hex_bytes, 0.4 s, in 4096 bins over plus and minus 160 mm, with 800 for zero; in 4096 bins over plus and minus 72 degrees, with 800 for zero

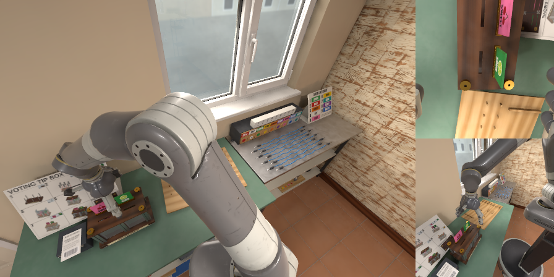R -385 635 322, -7 99 12, -46 -14 87, 148, tips 0 -86 176, 30 80 179, 0 85 179, -30 85 178. Base. Camera 964, 0 70 71, 100 0 0

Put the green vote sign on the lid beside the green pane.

7F37357668008008000008007FE8008008267FA800800800800800800800800800
